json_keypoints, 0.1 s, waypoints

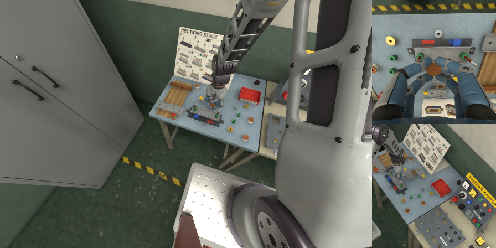R 639 207 938, 1 0 -100, 4 100 0, 4, tips 19 -10 145, 18 10 145, -18 10 145, -18 -10 145. Camera 187 211 1502, 46 15 -88, 31 -95 0
{"arm": {"points": [637.2, 207.1, 1057.8, 638.1, 194.3, 937.8, 639.1, 218.8, 937.7], "thumb": [18.9, -10.3, 145.2], "index": [18.4, 10.2, 145.2], "middle": [-18.4, 9.8, 144.8], "ring": [-18.4, -9.8, 145.1]}}

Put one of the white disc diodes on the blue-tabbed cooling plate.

{"arm": {"points": [636.4, 207.7, 1034.3, 637.1, 197.6, 914.3, 637.6, 217.6, 914.3], "thumb": [18.0, -0.3, 140.6], "index": [18.4, -4.9, 138.3], "middle": [-18.4, -4.1, 137.9], "ring": [-18.4, 5.0, 138.6]}}
